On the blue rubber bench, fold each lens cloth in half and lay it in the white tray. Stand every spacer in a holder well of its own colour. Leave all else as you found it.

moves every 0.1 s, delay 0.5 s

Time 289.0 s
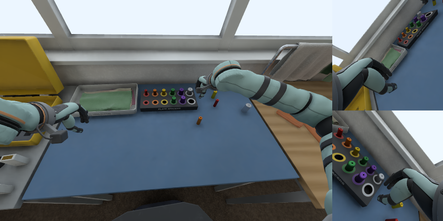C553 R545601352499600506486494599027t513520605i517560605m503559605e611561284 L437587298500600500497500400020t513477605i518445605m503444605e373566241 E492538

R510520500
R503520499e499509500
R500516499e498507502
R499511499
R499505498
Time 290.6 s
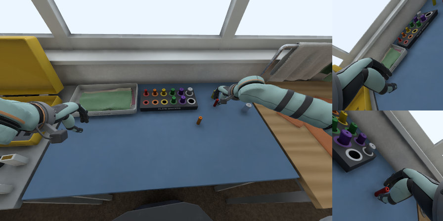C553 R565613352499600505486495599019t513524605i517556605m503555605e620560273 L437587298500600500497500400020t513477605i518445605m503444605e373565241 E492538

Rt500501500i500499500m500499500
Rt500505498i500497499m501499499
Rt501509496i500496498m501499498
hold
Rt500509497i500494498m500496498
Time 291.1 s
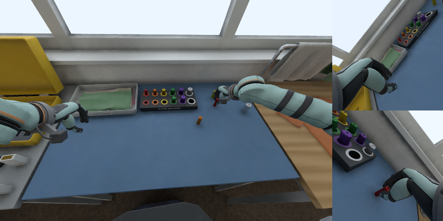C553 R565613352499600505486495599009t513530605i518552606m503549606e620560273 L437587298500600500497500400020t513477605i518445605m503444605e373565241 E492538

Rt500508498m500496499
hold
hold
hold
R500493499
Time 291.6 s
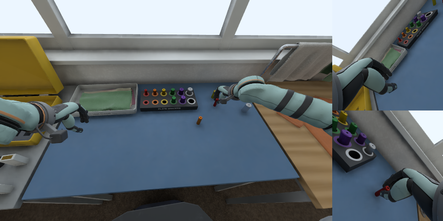C553 R565613352499600505486495599007t513531604i518552605m504550605e620560273 L437587298500600500497500400020t513477605i518445605m503444605e372565241 E492538

R500486499
R499480499
R499475499
R499469499
R494467499
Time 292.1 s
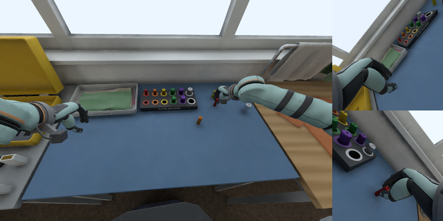C553 R565613352499600505486495599007t513531605i518551605m503549605e621559273 L437587298500600500497500400020t513477605i518445605m503444605e372565241 E492538

R478475498
R462487498
R454494498
R452497498
R452498497
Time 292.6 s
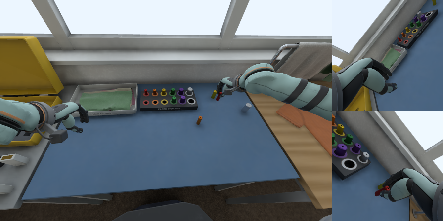C553 R564599352499600506486494599007t513531605i518551605m503549605e621553274 L437587298500600500497500400020t513477605i518445605m503444605e372565241 E492538

R453498497
R453498497t502509497
R452499497
R452499497
R453498497
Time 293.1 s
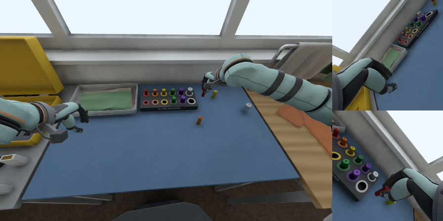C553 R540596351500600505486495599007t513531605i518551605m503549605e608558287 L437587298500600500497500400020t513477605i518445605m503444605e373565241 E492538

R454498497
R454498497
R455498497
R456499497
R460499498
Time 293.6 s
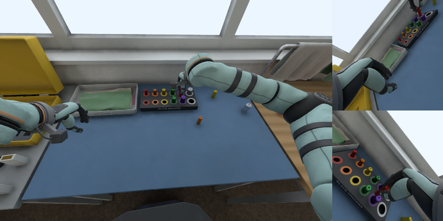C553 R513596350500600505486495599007t514531604i518552605m503549605e588562300 L437587298500600500497500400020t513477605i518445605m503444605e373565241 E492538

R465499498
R471503497
R478508497
R488512498
R497515499
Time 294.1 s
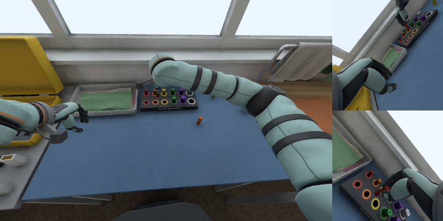C553 R489596349500600505486495599007t514531604i518552605m503549605e565563305 L437587298500600500497500400020t513477605i518445605m503444605e373565241 E492538

R501514500500500501500
R502511499
R501505498
hold
hold
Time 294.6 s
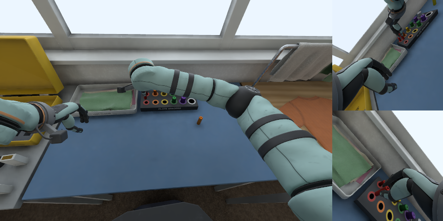C553 R478602348500600505486495599007t514531604i518552605m503549605e555566305 L437587298500600500497500400020t513477605i518445605m503444605e373565241 E492538

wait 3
R502499499
R503498499t500508497
R502498499
hold
hold
R501499500e499497501
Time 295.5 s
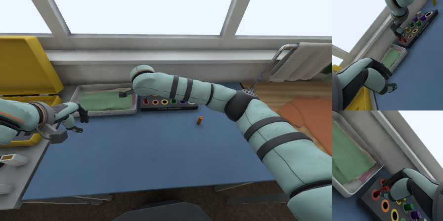C553 R478605348499600505486495599007t514531604i518552605m503549605e555568305 L437587298500600500497500400020t513477605i518445605m503444605e373565241 E492538

R501501500
R501503499
R501505499
R501506499
R501507498
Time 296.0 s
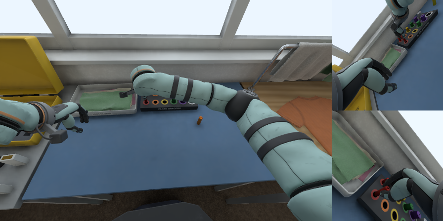C553 R478605348499600505486495599007t514531604i518551605m503549605e555567305 L437587298500600500497500400020t513477605i518445605m503444605e373565241 E492538

R501506498
R501504499
R501503499
R501502499
hold
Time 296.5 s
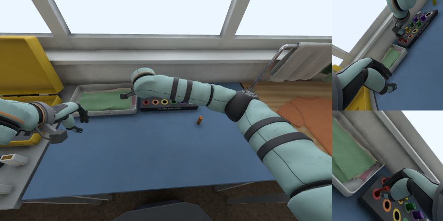C553 R479608348499600505486495599007t514531604i518551605m503549605e555569304 L437587298500600500497500400020t513477605i518445605m503444605e373565241 E492538

hold
hold
Rt500504499i499497500m500499500
Rt500501500i500499500m500499500
Rt500499500i500501500m500501500
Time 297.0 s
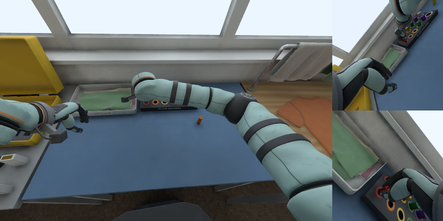C553 R479611348499600505486495599007t514531604i518551605m503549605e555570304 L437587298500600500497500400020t513477605i518445605m503444605e373565241 E492538

Rt500498500i500502500m500502500
Rt500498500i500503500m500503500
Rt500497500i500503500m500503500
Rt500491500i500507500m500508500
Ri500505500
Rt499494500i500503500
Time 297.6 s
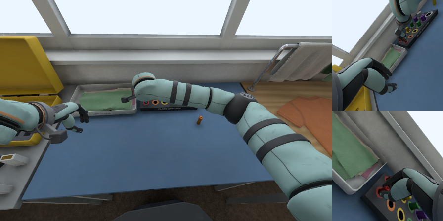C553 R479611348499600505486495599009t514529605i518553606m503550606e555570304 L437587298500600500497500400020t513477605i518445605m503444605e373565241 E492538

Rt499497500
hold
hold
hold
hold
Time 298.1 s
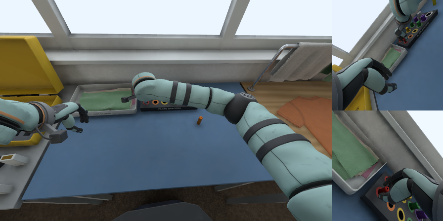C553 R479611348499600505486495599025t513521605i518559606m503558606e555570304 L437587298500600500497500400020t513477605i518445605m503444605e373565241 E492538

R501492499t500499500i500501500m500501500
R502485499
R503478498
R507475496t500499500
R520481492500499500500
R534489486500498500500
R543495483500497500500
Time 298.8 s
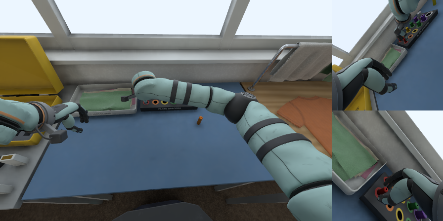C553 R479608348499600505486495599028t513519605i518560606m503559606e556569304 L437587298500600500497500400020t513477605i518445605m503444605e373565241 E492538

R545498482500497500500
R545499482499497499500e546496489
R545500482499497499500
R545500481499497500500
R545499482499497500500
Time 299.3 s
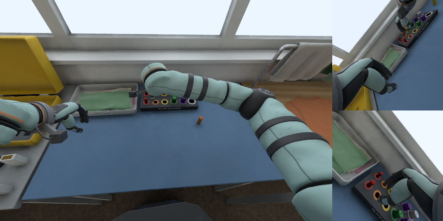C553 R492601343499600506483494598029t513519605i518560606m503560606e570566304 L437587298500600500497500400020t513477605i518445605m503444605e373565241 E492538

R545499482499497499500
R545499482500497499500
R543499482500497500500
R540501483499498500500
R532509487
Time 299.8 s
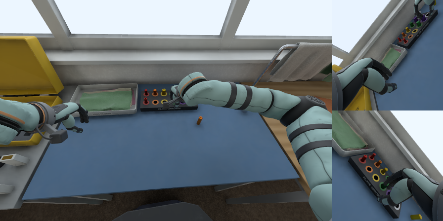C553 R516601334498600506477494597029t513519605i518560606m503560606e596564295 L437587298500600500497500400020t513477605i518445605m503444605e373565241 E492538

R521516491
R511520495
R503521499
R500517500
R500512499500499500500
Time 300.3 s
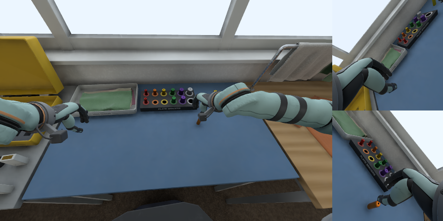C553 R537603326498600505473494596029t513519605i518560606m503560606e616558279 L437587298500600500497500400020t513477605i518445605m503444605e372566242 E492538

R500505498
hold
hold
hold
hold
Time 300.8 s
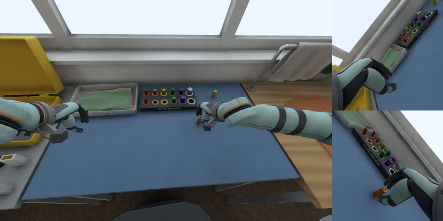C553 R540613325498600505472495596029t513519605i518560606m503560606e618562276 L437587298500600500497500400020t513477605i518445605m503444605e373565241 E492538

hold
R499499500
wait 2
R500498499
hold
Rt500503500i500496500m500496500
Rt500506500i500494500m500494500
Ri500494500
